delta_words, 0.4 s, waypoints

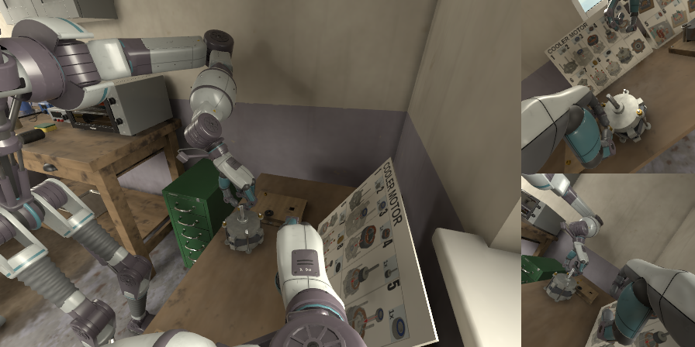R 46 365 296, 7 82 56, 10 -57 82, 19, tips 24 31 133, 25 86 135, 8 54 93. L -84 457 579, -1 100 0, -89 -1 45, 0, tips 24 -44 133, 27 -72 135, 9 -54 82. Base. Camera 535, -2 51 86, 100 4 0

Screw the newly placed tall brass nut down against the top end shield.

R down 1 near 1 tipaway 0t500499500i500500500m500501500 L left 3 near 2 ccw 54 tipright 1 open 3t500503500i499497500m500500506 B500500500
